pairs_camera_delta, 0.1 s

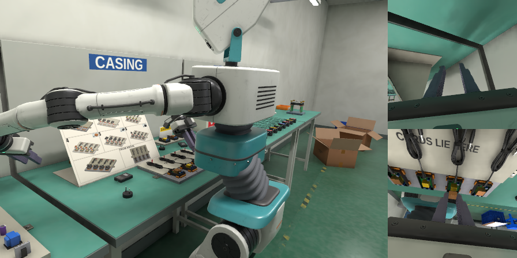R 21 107 1123, 48 86 -18, 58 -15 80, 21. L -596 115 905, -5 43 90, -100 -4 -4, 37. Base. Camera 1227, 5 -97 -23

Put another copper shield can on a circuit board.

R: position x=-1 y=+10 z=+4 rotation rx=+0.0 ry=+0.0 rz=+0.0 grip=-4 | L: position x=+4 y=+1 z=+13 rotation rx=+0.3 ry=+0.4 rz=+0.5 | base forward=+0 left=+0 turn_left=+0.0
